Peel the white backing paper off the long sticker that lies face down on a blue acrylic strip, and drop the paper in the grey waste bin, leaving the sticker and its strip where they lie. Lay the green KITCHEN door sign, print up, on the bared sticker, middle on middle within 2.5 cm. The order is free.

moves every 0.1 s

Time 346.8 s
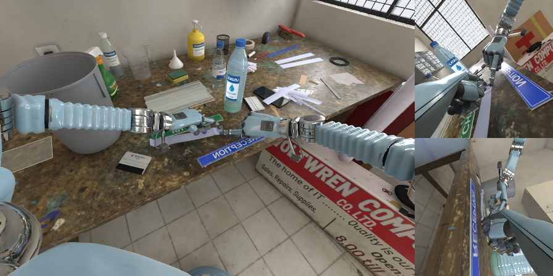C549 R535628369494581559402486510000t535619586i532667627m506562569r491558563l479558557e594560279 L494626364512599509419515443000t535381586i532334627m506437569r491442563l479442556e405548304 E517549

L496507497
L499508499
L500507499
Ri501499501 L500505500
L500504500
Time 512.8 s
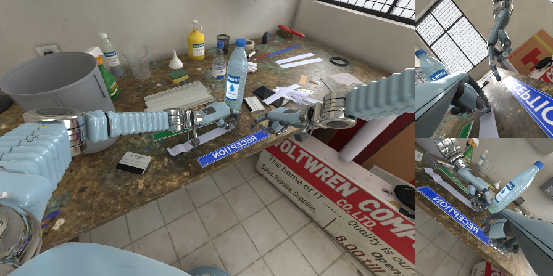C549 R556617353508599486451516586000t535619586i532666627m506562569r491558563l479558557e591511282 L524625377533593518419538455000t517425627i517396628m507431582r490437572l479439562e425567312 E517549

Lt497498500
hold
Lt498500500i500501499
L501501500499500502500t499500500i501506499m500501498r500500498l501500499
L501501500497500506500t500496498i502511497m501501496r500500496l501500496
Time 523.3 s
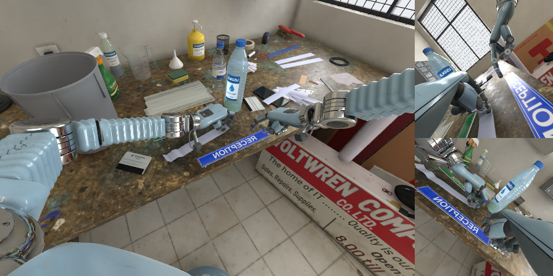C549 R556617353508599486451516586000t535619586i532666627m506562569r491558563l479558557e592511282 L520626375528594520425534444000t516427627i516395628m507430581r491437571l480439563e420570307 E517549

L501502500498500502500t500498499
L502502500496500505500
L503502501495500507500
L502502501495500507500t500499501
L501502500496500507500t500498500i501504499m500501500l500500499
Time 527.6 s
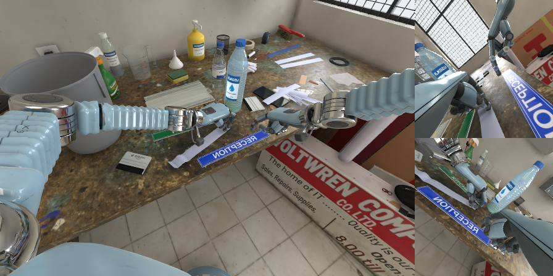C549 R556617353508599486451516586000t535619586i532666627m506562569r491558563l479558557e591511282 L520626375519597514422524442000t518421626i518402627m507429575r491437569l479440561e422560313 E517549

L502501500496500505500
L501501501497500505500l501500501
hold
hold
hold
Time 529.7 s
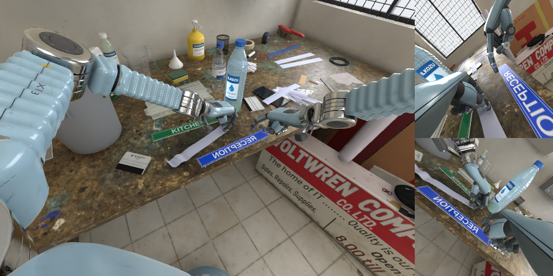C549 R556617353508599486451516586000t535619586i532666627m506562569r491558563l479558557e591511283 L520627375500600500420500440000t519421627i518402627m506429576r491437570l480440562e436538324 E517549

L500501500
hold
L501501499501500498500
L500500498504500495500
L498500498506500491500
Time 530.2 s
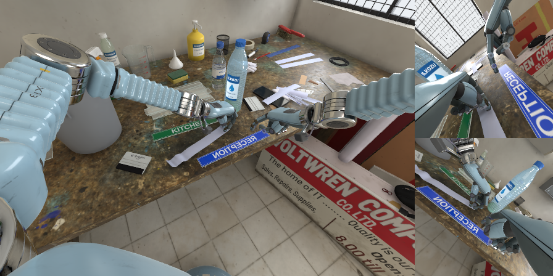C549 R556617353508599486451516586000t535619586i532666627m506562569r491558563l479558557e591511283 L520627375503600502420504440000t518421627i518402627m506429576r491437570l480440562e433541323 E517549

L497500498508500489500
L497500499507500491500
L497500501504500495500
L499500501502500498500
R500500500
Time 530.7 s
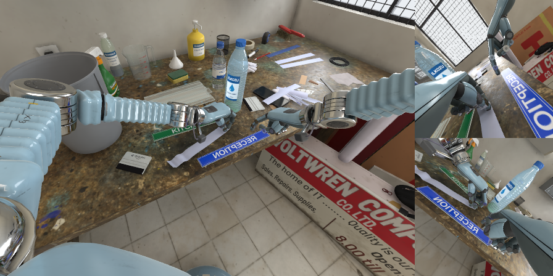C549 R556617353508599486451516586000t535619586i532666627m506562569r491558563l479558557e592511283 L520626375515598511421518441000t519421627i518402627m506429576r491437570l480440562e424555316 E517549

hold
hold
L500500499504500494500
L498500498508500490500
L496500499506499492500
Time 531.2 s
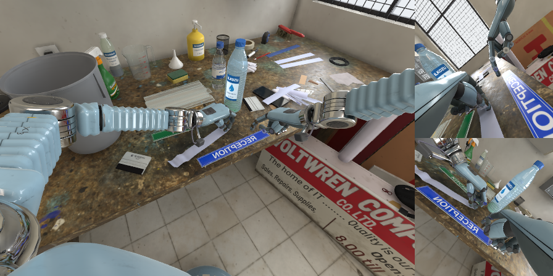C549 R556617353508599486451516586000t535619586i532666627m506562569r491558563l479558557e591511282 L520626374522596516423527443000t519421627i518402627m506429576r491437570l480440562e421564311 E517549

L497500501
L500500501501500499500
hold
hold
L499500499504500494500
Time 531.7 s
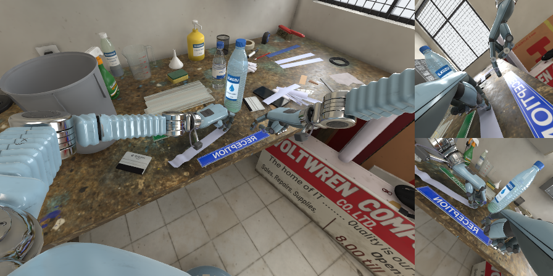C549 R556617353508599486451516586000t535619586i532666627m506562569r491558563l479558557e592511283 L520626375525595518424531443000t519421626i518402627m506429576r491437570l480440562e420567309 E517549

L498500498508500490500
L496500499506500493500
hold
hold
hold
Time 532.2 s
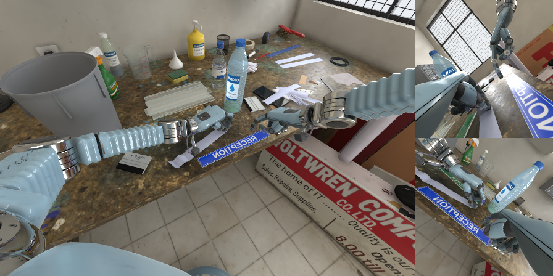C549 R556617353508599486451516586000t535619586i532666627m506562569r491558563l479558557e591511282 L519626374534591524427542446000t519421626i518402627m506429576r491437570l480440562e419578302 E517549

hold
L501499500i499500500m501501502
L502499501t497501500i499497500r500500501
Lt498505500i499494500m500500502l500500501
Li499494500
Lt497506500i498493500
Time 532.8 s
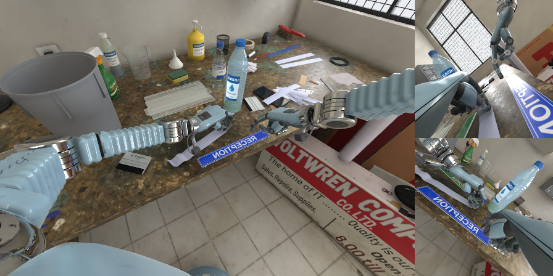C549 R556617353508599486451516586000t535619586i532666627m506562569r491558563l479558557e591511282 L520626375534591525427542446000t518423626i517398627m506429576r491437571l479440563e419578302 E517549

Lt497506500i499496500
Lt497507500m500500502
Lm500501502
hold
Lt499505501i499497501m500501502
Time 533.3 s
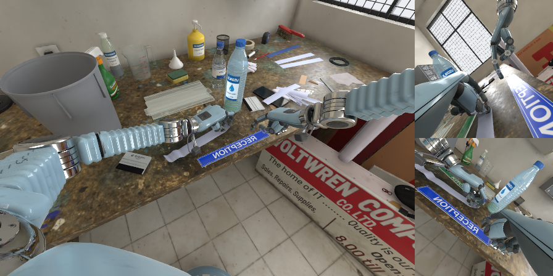C549 R556617353508599486451516586000t535619586i532666627m506562569r491558563l479558557e592511282 L520626375534591525427542446000t516427625i517396627m507430579r491437571l479440563e419578302 E517549

L500500500t499507501i499495501
L501499501t499508502i499494501m500501502
Lt500508502
Lt500508502i499493500
hold
Lt500508502i498492500
Lt500508503i498492501
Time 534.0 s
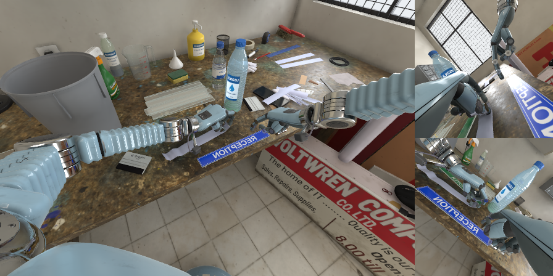C549 R556617353508599486451516586000t535619586i532666627m506562569r491558563l479558557e591511283 L520625375534591525427542446000t515430625i517395626m507431582r491437571l479440563e419577303 E517549

Lt500507504i498489501
L501500500t501502500i498488501
L501502501t502498498i499495501
Lt503495496i501503500
Lt502498498i502506500
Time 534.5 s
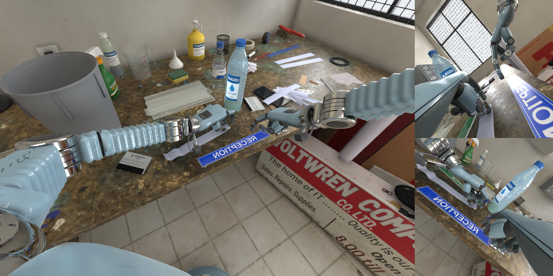C549 R556617353508599486451516586000t535619586i532666627m506562569r491558563l479558557e592511282 L521625375534591524427542446004t517429625i515386628m507431582r491437571l479440563e420577303 E517549

L501499500t500502500
hold
Lt498504502i500501500
Lt498502502
Lt499501499
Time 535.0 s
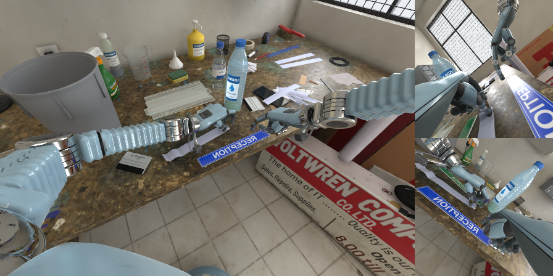C549 R556617353508599486451516586000t535619586i532666627m506562569r491558563l479558557e591511283 L521625376534591525427542446007t517433628i517390628m507430582r491437571l479440563e420577303 E517549

Lt500496497
Lt499498497
hold
Lt499501500
hold
Lt499503501
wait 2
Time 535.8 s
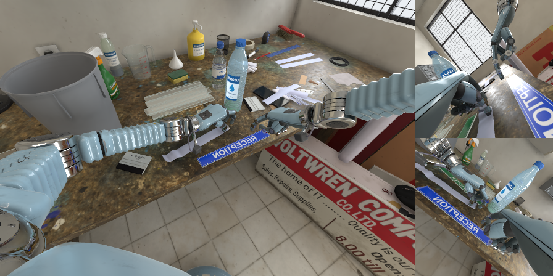C549 R556617353508599486451516586000t535619586i532666627m506562569r491558563l479558557e592511282 L521625375534591525427542446004t517431626i517391628m507431582r491437571l479440563e420577303 E517549

L502497500499500501500t499503500i500498499
L503493501498500503500t499506501i500495500
L504490502497500504500
L504489502496500505500t499503500
L503489502496500506500
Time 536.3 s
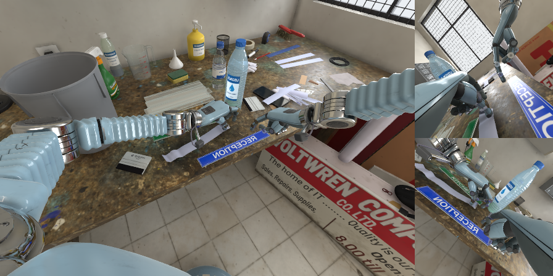C549 R556617353508599486451516586000t535619586i532666627m506562569r491558563l479558557e592511282 L522622376529594521425535444011t517436627i517386628m507432582r491437571l479440563e421568309 E517549

L501491501496500506500
L500495501
L499498500
hold
hold
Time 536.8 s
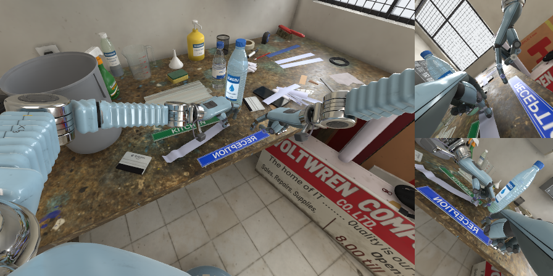C549 R556617353508599486451516586000t535619586i532666627m506562569r491558563l479558557e592511282 L522619376524596517423529443011t517436627i517386628m507432582r491437571l479440563e421560313 E517549

hold
hold
hold
hold
hold
R489506502504499503500 L493501500
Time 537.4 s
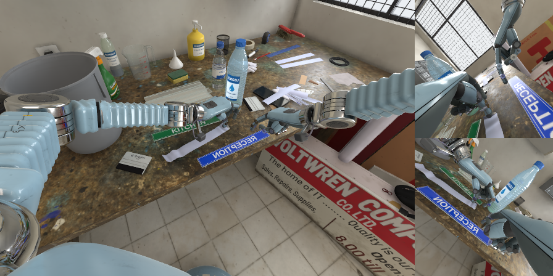C549 R556617353508599486451516586000t535619586i532666627m506562569r491558563l479558557e591511282 L522619376524596517423529443011t517436627i517386628m507432582r491437571l479440563e421560313 E517549

R480512506509498506500 L485502500
R481513509512498507500 L481503498501500498500
R481511510513498507500 L481504497503500496500t500501500m500499500
R479512510513498507500 L486507498504500495500
R478513510513499507500 L494508499503500496500
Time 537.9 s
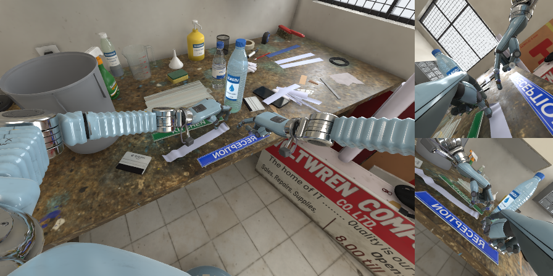C549 R544624359497600506447494584000t535619586i532666627m506562569r491558563l479558557e606544273 L514621376528594521425535444011t517436627i517386628m507431582r491437571l479440563e415566306 E517549

R487509507509500505500 L499506499502500498500
R497504502 L500502500
R500500500501500501500
hold
hold
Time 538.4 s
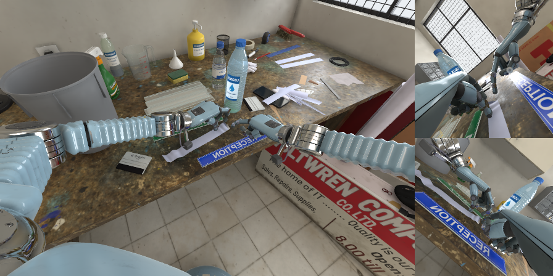C549 R540626361492599513447485583000t535619586i532666627m506562569r491558563l479558557e606555270 L513623376530593522425537445011t517436627i517386628m507431582r491437571l479440563e415570304 E517549

R497502502 L500502500
R493504504 L500504499
R491504505 L500504500
R493503504 L500503500
R497502503
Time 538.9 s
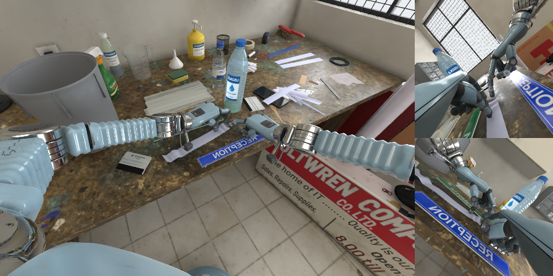C549 R537628363492599513447485583000t535619586i532666627m506562569r491558563l479558557e603557272 L514625376530593522425537445011t517436627i517386628m507431582r491437571l479440563e415571304 E517549

hold
hold
hold
R500502499 Lt499501500
R500503499
R500502500
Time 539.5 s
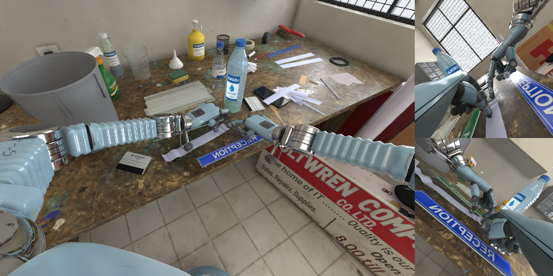C549 R537629363492599513447485583000t535619586i532666627m506562569r491558563l479558557e602558273 L514625376530593522425537445011t517436627i517386628m507431582r491437571l479440563e415571304 E517549

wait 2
R500500499
hold
R500501500
R500503500
hold
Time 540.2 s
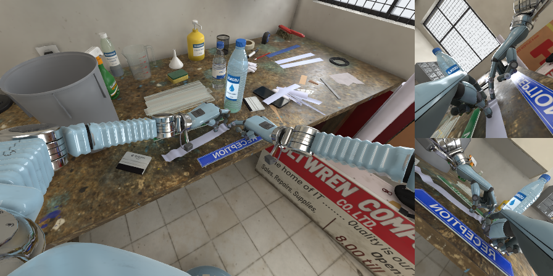C549 R537630363492599513447485583000t535619586i532666627m506562569r491558563l479558557e602558273 L514625376530593522425537445011t517436627i517386628m506431582r491437571l479440563e415571304 E517549

hold
hold
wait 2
R499500499503500495500
R498499498506500490500i500500501
R498499498506500488500e499510496
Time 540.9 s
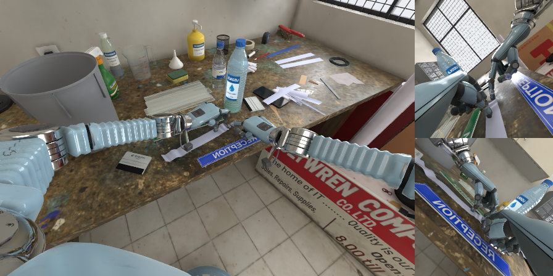C549 R537630363501598519446485583000t535619586i532668626m506562569r491558563l479558557e602562271 L514625376530593522425537445011t517436627i517386628m506431582r491437571l479440563e415571304 E517549

R498499499506500488500
R498500499504500492500
Ri500498501
hold
Ri501497501 L500500500
L500500500499499500500t499500500
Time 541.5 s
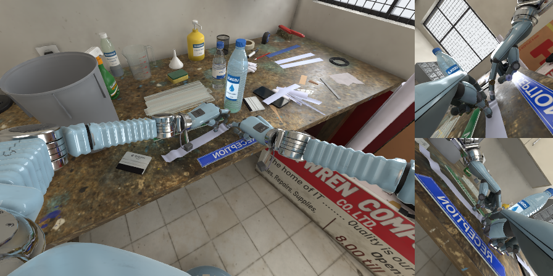C549 R537629363510597524444486582000t535619586i532668626m506562569r491558563l479558557e602564270 L514625376530593522425537445011t517436627i517386628m506431582r491437571l479440563e415571304 E517549

L500501500497498503500t499497500i500503500m501500499r499500499l501500499
Ri500497502 L501502499494497507500t500494500i501508499m501501496r499500496l501500497
L503503500491498511500t500491499i501512498l501500496e512455528
L503503502490499513500t499500500i499500500m500500501r500500502l501500501
L500501503494500509500t498503500m500500501r500500503
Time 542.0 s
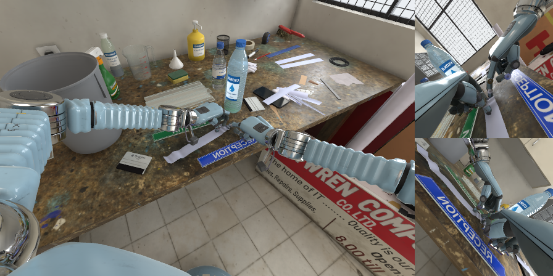C549 R537629363510597524444485582000t535619586i532667627m506562569r491558563l479558557e602564270 L514627376516598512424520439001t518430627i517395627m507431581r490437569l479440560e420555314 E517549

Lt498504500i499494501
hold
R500501500i500497502
Lt498501499
hold
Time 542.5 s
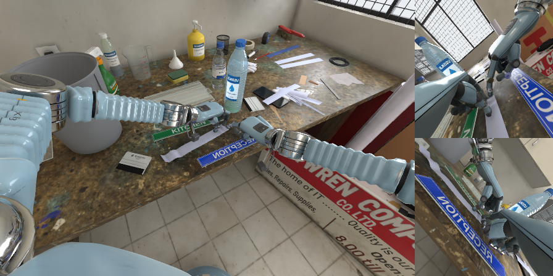C549 R536629363509597524444485582000t535619586i532667627m506562569r491558563l479558557e602564270 L513627376513599510423516439007t517433626i516389627m507431582r491437571l479440563e421552316 E517549

L502501500498500503500
L503502501494500507500t499501500
L502502502493500508500
hold
R500501500
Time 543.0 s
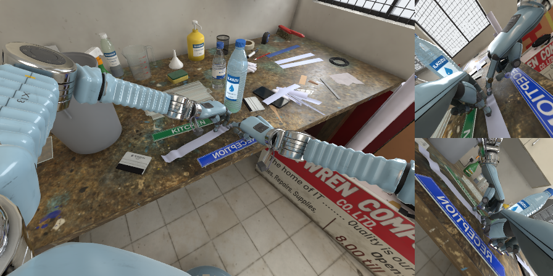C549 R536629363509597524444485582000t535619586i532667627m506562569r491558563l479558557e602564270 L513627376504600503422505438007t517433626i516389627m507431581r491437571l479440563e428542321 E517549

L499500500
Lt499500500
L501500500
L502501500498500502500
Ri500497501 L501501500497500505500
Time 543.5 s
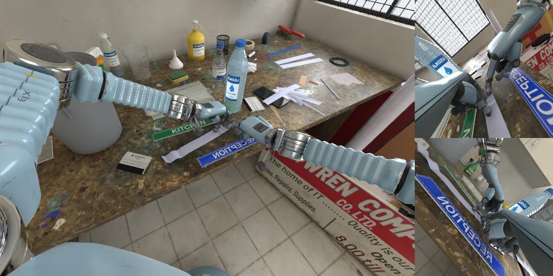C549 R537629363510597524444485582000t535619586i532666627m506562569r491558563l479558557e602564270 L514627376503600502422504438007t517433626i516389627m507431582r491437571l479440563e430540321 E517549

L501501500497500504500i500501500
Ri500498501 L500501500
hold
hold
hold
L500501500
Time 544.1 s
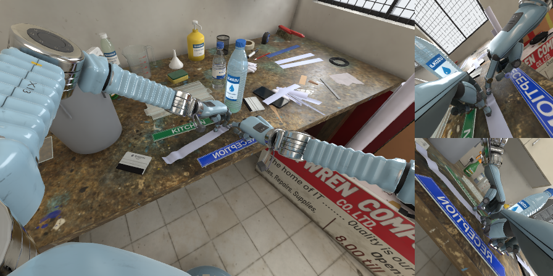C549 R536629363510597524444485582000t535619586i532667627m506562569r491558563l479558557e602564270 L514627376500600499422500438007t517433626i516389627m507431582r491437571l479440563e433536323 E517549

Lt500499500i501502500
L499501499t500497500i501505500m500500497r500500498l501499498
L498501499t500495499i501507499m500501496r500500496l501500496
Lt499495499m500501496
Lt499497500i500502500m500501496r500500496l501500496
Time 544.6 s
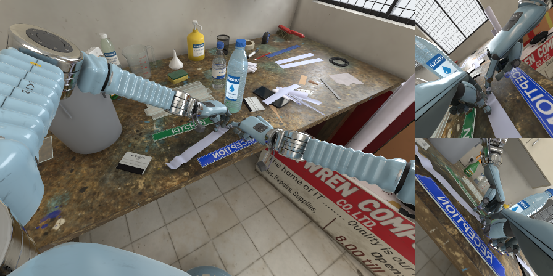C549 R536629363510597524444485582000t535619586i532667627m506562569r491558563l479558557e602564270 L513627376500600499422500438000t517429626i517394626m507431579r491437568l480440559e432536323 E517549

Lt499501502i499498501m500501496r500500496l501500497
Lt499501502r499500498l500499499
Lm501500498r499500502l500500502
Lt498501501m501498499r500500504l501500503
Lt498500499i500504500m501498500l501500503
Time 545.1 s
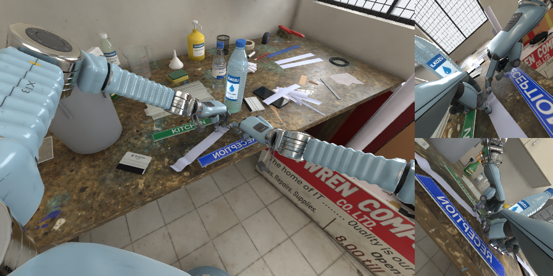C549 R537629363510597524444486582000t535619586i532667627m506562569r491558563l479558557e602564270 L513627376500600499422499438000t518428628i516392627m506433579r491437568l479439559e432536323 E517549

Lt497501499r500500502l501500502
L500502499501500499500i500503500m501498501r500500502l501500502
L499501499t498501500i500499500l501500502
Lt499501501i500498500m500499502r500500502
Lt499502501i500498500
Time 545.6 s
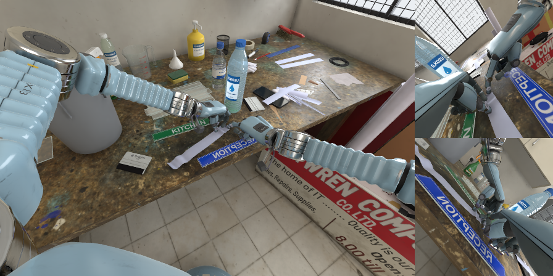C549 R537629363510597524444486582000t535619586i532667627m506562569r491558563l479558557e602564270 L513627376501600500422501438000t517428628i516393627m507431580r491437571l480439562e431537322 E517549

hold
hold
L499499498503500496500
Ri500498501 L499495498506500492500t498504501i500496500
L498490500504499495500t499505498
L499489502501497500500t499507499i500495500
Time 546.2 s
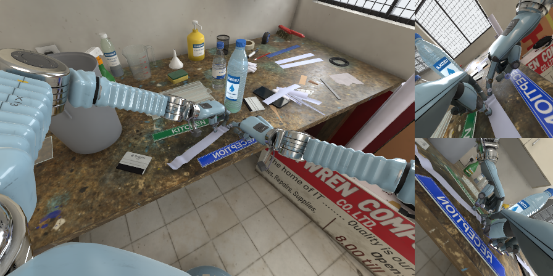C549 R537629363510597524444486582000t535619586i531666627m506562569r491558563l479558557e602564270 L513625375507600505422509437005t516432628i516389627m507431581r491437572l480439562e425543319 E517549

L499493499499496501500t499511500i500493500
Ri501499501 L496498496499495501500t501499499i500499500
L494499495500496500500t501504499i500491500
L494500496t500499499i500497500
Ri500498502 L495501496t499512500i500487500
